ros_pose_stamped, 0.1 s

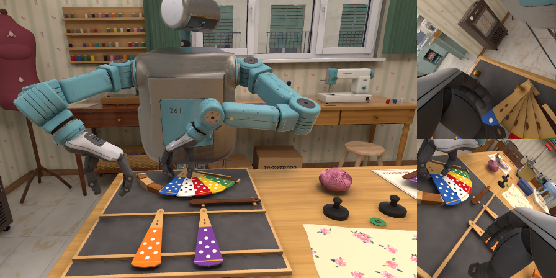R 579 -159 103, 1 0 -100, -1 100 0, 42, tips 15 18 125, 21 75 126, 4 76 125. L 371 -21 39, 8 -2 -100, 28 96 0, 42, tips 15 -16 125, 22 -72 125, 4 -74 126. Base. Camera 1112 49 385, -95 3 -30, 3 100 -1
right_pose: {position: {x: 0.5794, y: -0.1591, z: 0.1035}, orientation: {x: -0.004, y: 1.000, z: -0.001, w: 0.003}}
right_gripper: {position: 0.0421}
right_thumb: {thumb_x: 0.0152, thumb_y: 0.0183, thumb_z: 0.1245}
right_index: {index_x: 0.0212, index_y: 0.0752, index_z: 0.1257}
right_middle: {middle_x: 0.0042, middle_y: 0.0756, middle_z: 0.1252}
left_pose: {position: {x: 0.3707, y: -0.0210, z: 0.0389}, orientation: {x: 0.143, y: 0.989, z: -0.005, w: 0.039}}
left_gripper: {position: 0.0419}
left_thumb: {thumb_x: 0.0150, thumb_y: -0.0161, thumb_z: 0.1246}
left_index: {index_x: 0.0218, index_y: -0.0722, index_z: 0.1254}
left_middle: {middle_x: 0.0035, middle_y: -0.0738, middle_z: 0.1259}
base: {forward: 0.0000, left: 0.0000, turn_left: 0.000}

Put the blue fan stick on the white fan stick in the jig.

right_pose: {position: {x: 0.5799, y: -0.1586, z: 0.1035}, orientation: {x: -0.004, y: 1.000, z: -0.001, w: 0.003}}
right_gripper: {position: 0.0424}
right_thumb: {thumb_x: 0.0150, thumb_y: 0.0182, thumb_z: 0.1245}
right_index: {index_x: 0.0211, index_y: 0.0753, index_z: 0.1256}
right_middle: {middle_x: 0.0042, middle_y: 0.0757, middle_z: 0.1251}
left_pose: {position: {x: 0.3707, y: -0.0209, z: 0.0391}, orientation: {x: 0.143, y: 0.989, z: -0.006, w: 0.039}}
left_gripper: {position: 0.0490}
left_thumb: {thumb_x: 0.0150, thumb_y: -0.0114, thumb_z: 0.1235}
left_index: {index_x: 0.0208, index_y: -0.0754, index_z: 0.1254}
left_middle: {middle_x: 0.0035, middle_y: -0.0756, middle_z: 0.1259}
base: {forward: 0.0000, left: -0.0001, turn_left: 0.000}
